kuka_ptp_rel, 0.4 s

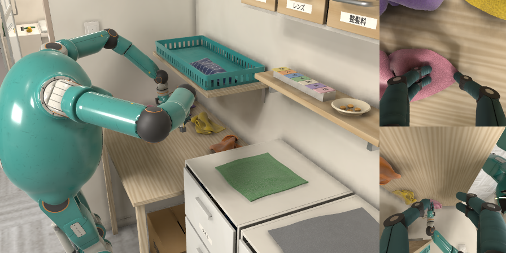R joints 66 77 -60 119 112 -53 -132, 385 -128 213, 0 64 -77, -100 1 1, 51, tips 0 -34 146, 12 34 147, -12 34 147. L joints 90 58 -116 78 -79 46 -50, 522 338 20, 8 5 -100, 8 -100 -4, 42, tips 0 30 145, 12 -29 147, -12 -30 147. Torso joints 484. Base. Camera -68 -1414 868, 34 83 -43, 92 -39 -3

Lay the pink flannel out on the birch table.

R: PTP_REL {A1 -0.06, A2 0.08, A3 0.02, A4 0.05, A5 0.04, A6 0.04, A7 -0.06}
R: GRIP(50.2)
L: PTP_REL {A1 -0.31, A2 0.37, A3 0.42, A4 -0.07, A5 0.65, A6 -0.18, A7 -0.85}
L: GRIP(0.8)
L: SET_thumb({thumb_x 0.0, thumb_y -16.3, thumb_z -4.8})
L: SET_index({index_x 0.0, index_y 13.8, index_z -3.0})
L: SET_middle({middle_x 0.0, middle_y 13.9, middle_z -3.0})
